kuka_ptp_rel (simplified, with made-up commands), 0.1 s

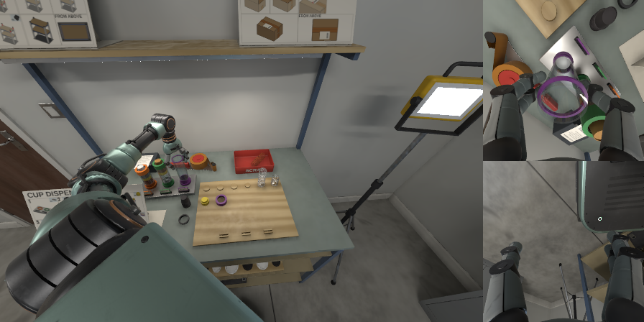R joints -25 3 45 1 -12 -87, 74 -278 542, 14 -4 -99, 5 100 -4, 126, tips 0 -75 146, 12 74 147, -12 74 147. L joints 12 65 69 63 -93 -20, 420 655 1022, 0 0 -100, -100 3 0, 52, tips 0 35 146, 12 -34 146, -12 -34 147. Torso joints 833. Base. Head 35 43. Camera 119 49 1599, 60 42 -69, 57 -82 0

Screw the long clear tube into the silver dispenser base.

L: PTP_REL {A1 0.13, A2 -0.13, A3 -0.16, A4 -0.12, A5 -0.03, A6 12.67}
L: GRIP(52.1)
